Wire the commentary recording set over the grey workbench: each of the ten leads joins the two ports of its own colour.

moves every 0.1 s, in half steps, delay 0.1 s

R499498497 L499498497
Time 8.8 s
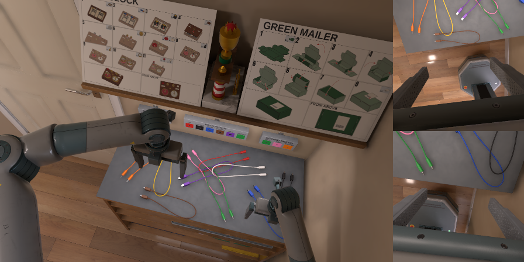C559 R583775316500600500597500477128e603737238 L486711340500600500597500477128e404647315

B500503500
B500512500
B500525500
B501537500
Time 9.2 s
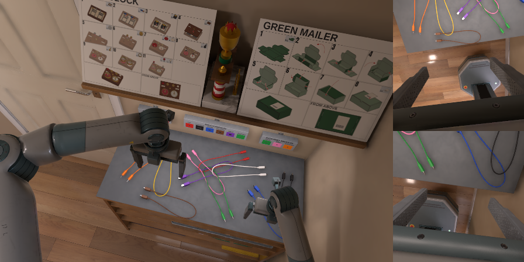C559 R580775316499600500597501477128e598737239 L483711341499600500597501477128e400647316

B501547500
B501556500
B501562500
B501565500
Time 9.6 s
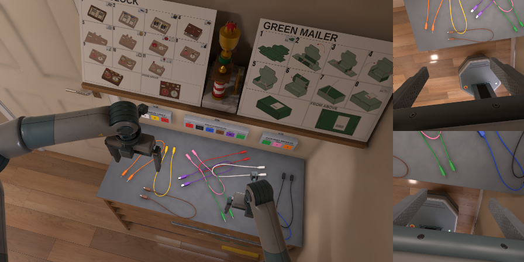C559 R557775322500600500597500477128e576737245 L459711347500600500597500477128e378647321

B501566500
B501564500
B501560500
B500554500
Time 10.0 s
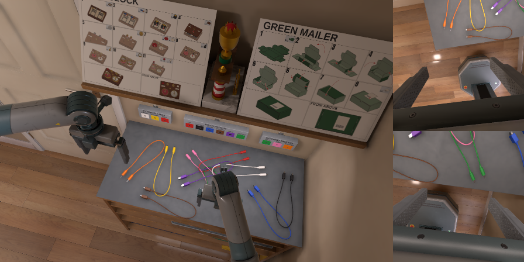C559 R531775329500600500597500477128e550737251 L433711354500600500597500477128e352647328

B500546500
B501535500
B501523500
B500511500
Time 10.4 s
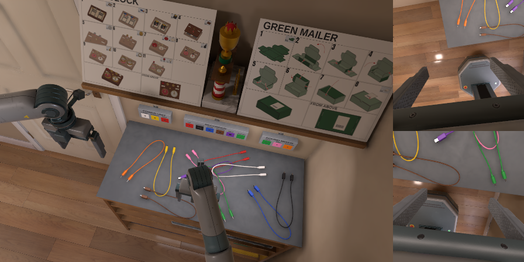C559 R515775333501600500597499477128e535737255 L417711358501600500597499477128e337647332

hold
hold
hold
hold
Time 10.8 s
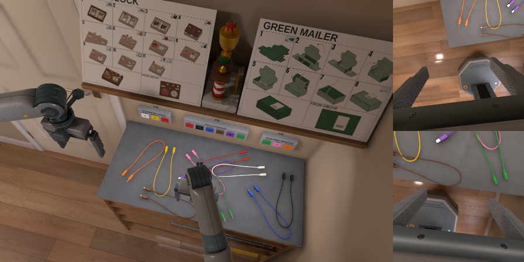C559 R516775333500600500597500477128e535737255 L419711357500600500597500477128e337647332

hold
hold
hold
hold
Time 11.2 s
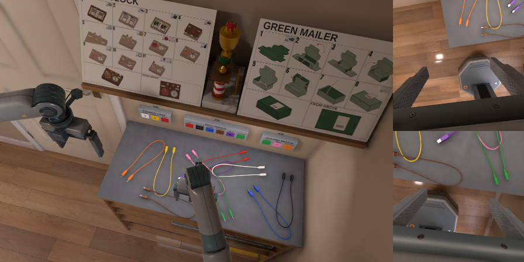C559 R515775333500600500597500477128e534737255 L417711358500600500597500477128e336647332

hold
hold
L503496495499498497500
L509494489496494492500
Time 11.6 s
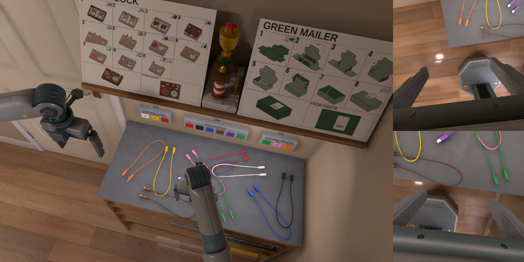C559 R515775333500600500597500477128e534737255 L418711357500600500597500477128e336647332

L521490480491488484500e491500496
L532484471485480476500e480494491
L543474464481474468500e476490489
L552460458475466462500e465490484
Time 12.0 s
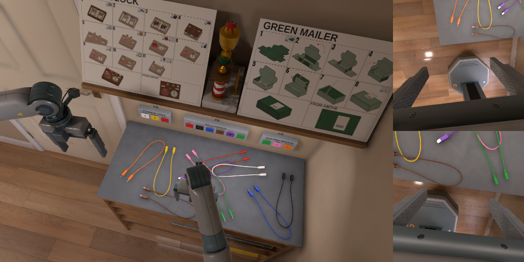C559 R515775333500600500597500477128e534737255 L422709354513599493598486488128e333646331

L563444456470460456500e463488483
L571426456462452448500e457488478
L576406459456446444500e455486474
L576384469451438441500e446492469
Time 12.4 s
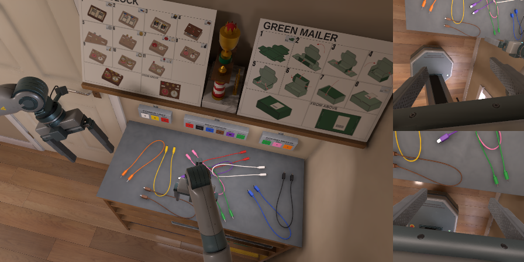C559 R515775333500600500597500477128e534737255 L434698346544588481589459520128e325643327

L570360485445434439500e446488466
L561340502437430436500e447490464
L548324522431430434500e444492462
L530318542426428434500e445496460
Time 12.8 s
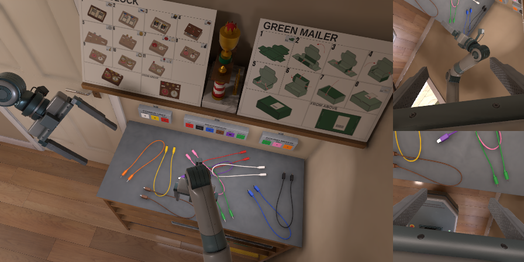C559 R515775333500600500597500477128e535737255 L445672346580557481553448567128e315641320

L508316560425430435500e444498458
L484322578425432435500e447498457
L463334591424434437500e450502457
L443350599426438438500e454500457
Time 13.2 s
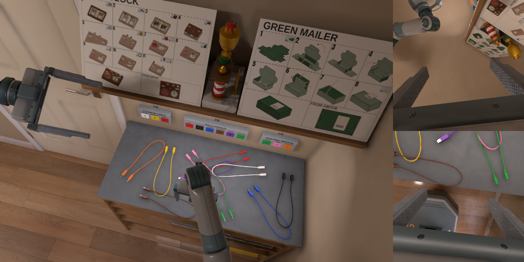C559 R515775333500600500597500477128e534737255 L444641359598518502502476597128e306639312

L429370599428444442500
L418392597433450445500
L415414587441456451500
L418436575449462458500
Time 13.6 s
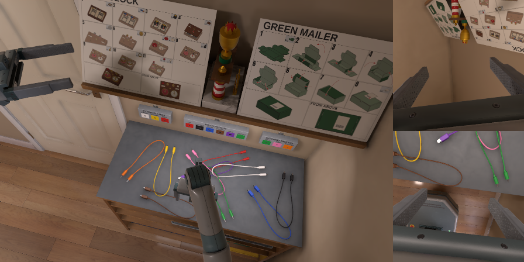C559 R515775333500600500597500477128e535737255 L428620378593491535469527591128e298639305

L427452562457468464500
L442466548467474471500
L457478532476482479500
L474488517486488488500
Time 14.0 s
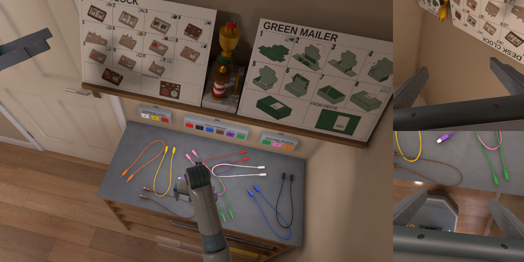C559 R515775333500600500597500477128e535737255 L419615386586485549463549579128e295640301

L488492507
L498496499498498499500
hold
hold
hold
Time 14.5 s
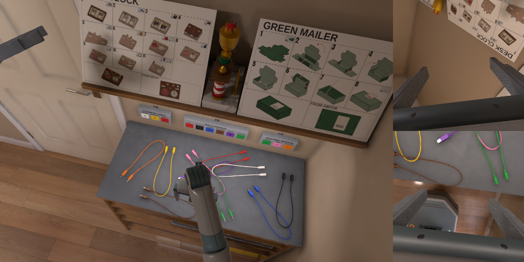C559 R515775333500600500597500477128e535737255 L417614387584484552463552577128e294639300

hold
L503496495
L504496493
hold
L503496492
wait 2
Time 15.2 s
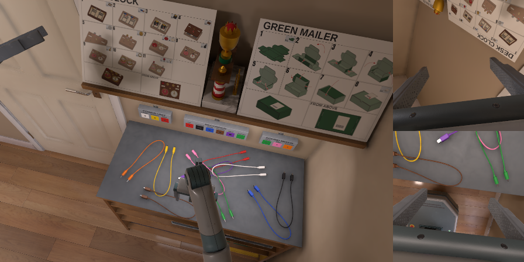C559 R515775333500600500597500477128e535737255 L417614387584484552463552577128e294639300

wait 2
L501492498499500497500
L497480501493498493500
L491464503486496486500
L484448506478494478500
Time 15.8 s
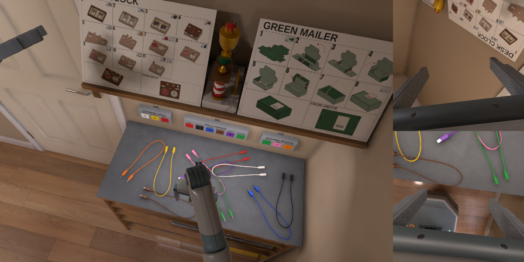C559 R515775333500600500597500477128e535737255 L417613387584483552464555575128e294638300

L476436508473492472500e501486498
L470428509466490468500e501484498
L468428508461490464500
L468432505457492464500
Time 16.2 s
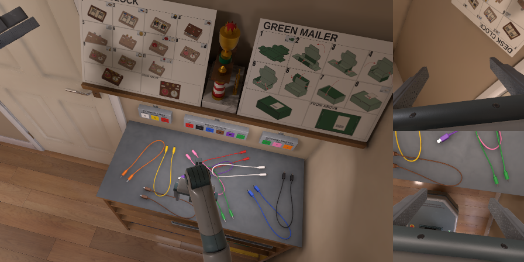C559 R515775333500600500597500477128e534737255 L412602389578479560471572563128e294635299

L469440503454494464500
L472448498456494465500e500478493
L477458494458496469500e501486496
L482470491462498474500
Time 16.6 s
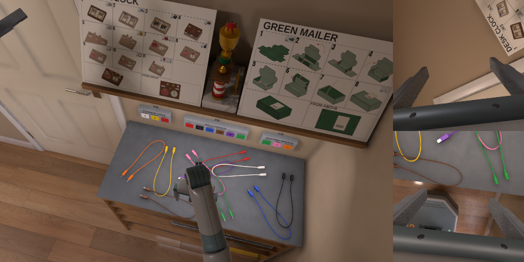C559 R515775333500600500597500477128e534737255 L406592390571481568487591539128e293631297

L485476490467498480500
L491482489474500485500
L498488489483500489500
L501494491492500494500
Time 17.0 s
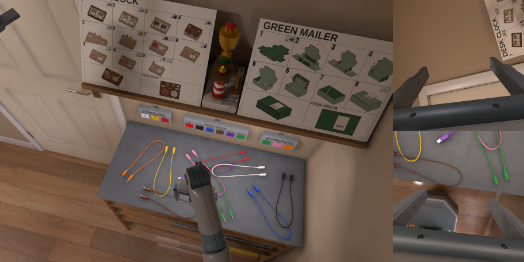C559 R515775333500600500597500477128e534737255 L404589389568486572499598521128e292628295

hold
L502498497
hold
hold
hold
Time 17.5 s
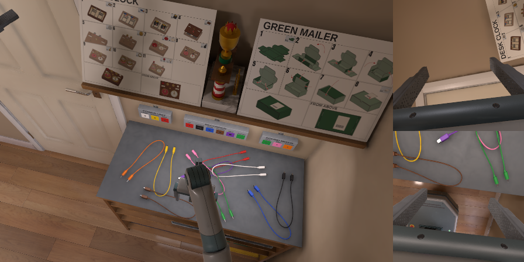C559 R515775333500600500597500477128e534737255 L403588389568487572500598518128e292628295

L502500497498500499500
L500508500491498499500
L498522506481496497500
L497540512470494494500
L494562516457492493500
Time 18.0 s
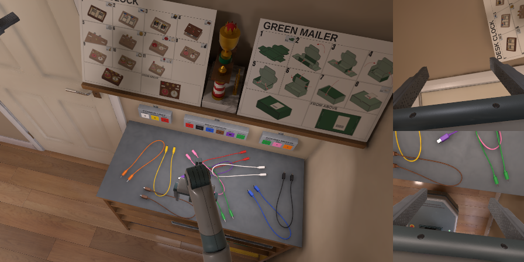C559 R515775333500600500597500477128e534737255 L403592390567492574502600509128e293627295

L492584512445490492500e508500510
L493602503433488491500
L493622488423488492500
L496634471417486495500
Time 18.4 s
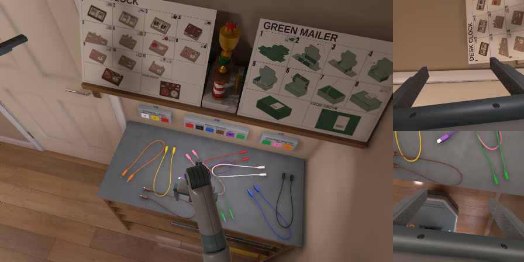C559 R515775333500600500597500477128e534737255 L401609392562517577508596472128e293627296

L496644449412488499500
L496644423410488502500
L496640401409492506500
L494628380411494510500
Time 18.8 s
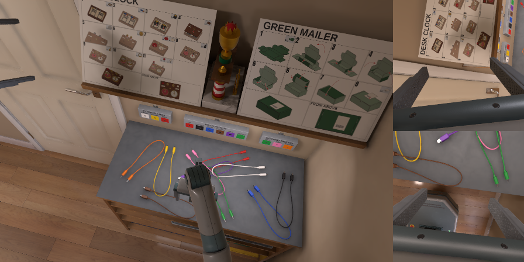C559 R515775333500600500597500477128e535737255 L400634381557555561512568428128e294627297

L491610369415496515500
L489590362421498517500
L487568366428502517500e514486512
L484548376438504516500e510486507
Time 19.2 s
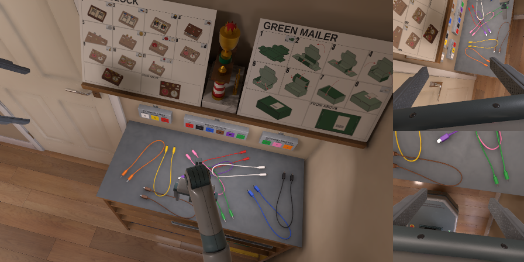C559 R515775333500600500597500477128e534737255 L398652359550582528510527404128e296625298

L482532394449504514500
L485520415461504512500
L490510440474504509500
L496504466486504507500
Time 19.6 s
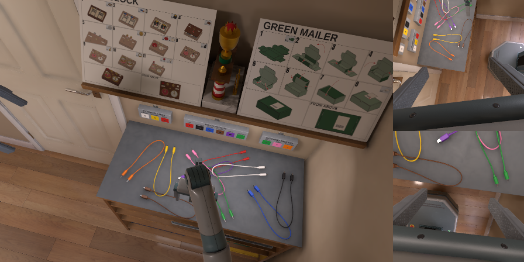C559 R515775333500600500597500477128e534737256 L395657343544590505507502400128e296624298

L499500483493502503500
L502498494
hold
hold
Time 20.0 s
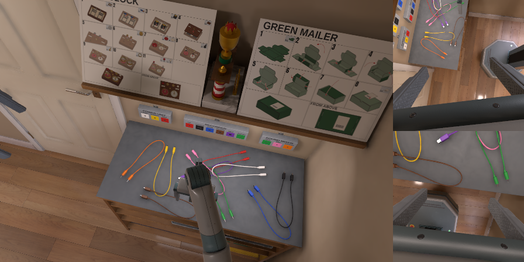C559 R515775333500600500597500477128e534737256 L394657342543590502506499400128e297624299

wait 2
R501496498
R501492503
R499486509503498499500
R497478515506496499500e510484517
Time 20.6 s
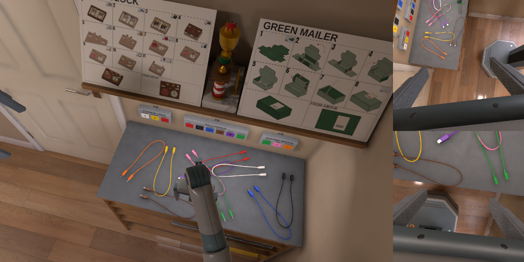C559 R515774334500600500597500477128e534737256 L394657342543590502506499400128e297624299

R498470521507496500500e517478518
R498460525508494498500e522470524
R496452531510494499500e520468531
R494444534511492498500e523462534
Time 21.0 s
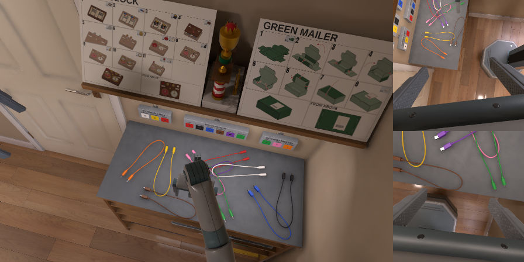C559 R514767339501600506598500481128e538732260 L394657342543590502506499400128e297624299

R494436537511492498500e528458538
R493430539511490498500e531450540
R493426539513490499500e534444542
R492420538513490499500e536438543
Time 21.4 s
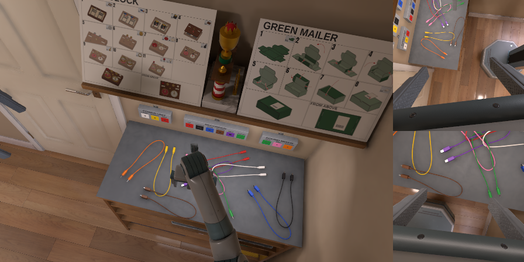C559 R513757346502599512599499486128e543724266 L394657342543590502506499400128e296624299

R493416536514488497500e539432543
R490410532512488496500e539426543
R493408529512488496500e540418541
R493406524512490496500e541412539
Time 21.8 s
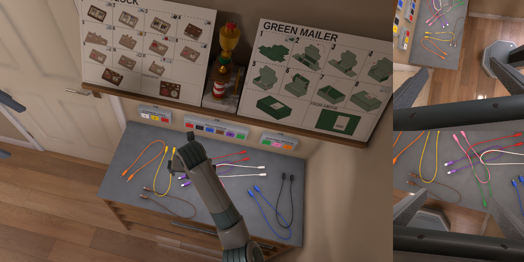C559 R511740353504598521600498493128e550712274 L394657342543590502506499400128e296624299

R497406519511490495500e543408536
R498406513511490495500e543402533
R500406507508490496500e545398526
R504408501506490494500e543394522
